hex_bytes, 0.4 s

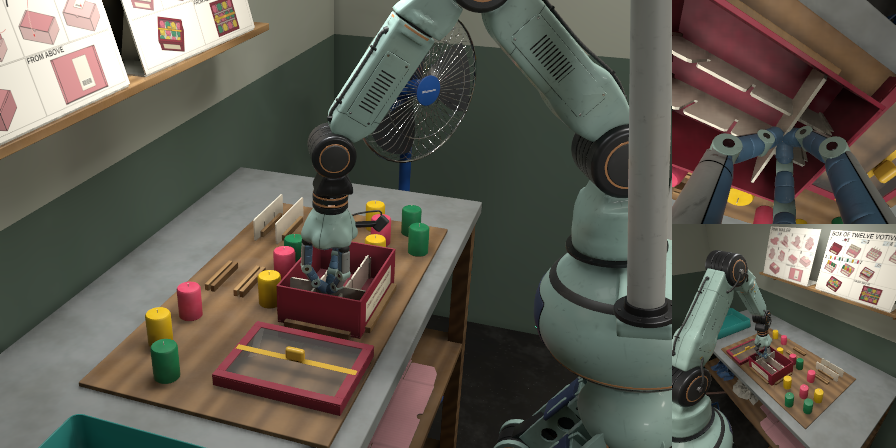R -12 702 1206, -2 100 1, -34 0 -94, 0, tips 0 -9 145, 5 4 146, -5 4 145. Base. Camera 776, 0 44 90, 100 0 0

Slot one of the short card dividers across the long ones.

800800807800800800DEC80076D8738BC86C8D875186C8CF800800800
